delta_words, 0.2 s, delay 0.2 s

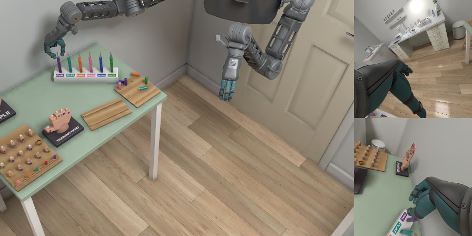R -443 1333 1481, 10 99 2, -96 10 -27, 18, tips 14 30 125, 24 63 125, 7 63 125, -10 40 66. L 282 1234 1228, 0 100 0, 19 0 98, 96, tips 15 12 123, 21 -106 124, 4 -106 125, -13 -107 122. Base. Camera 2301, 5 76 65, 100 -7 0

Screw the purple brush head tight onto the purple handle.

R left 11 down 8 away 41 ccw 18 close 1t500500500i500500500m500500500r500500500 L right 0 B500500500
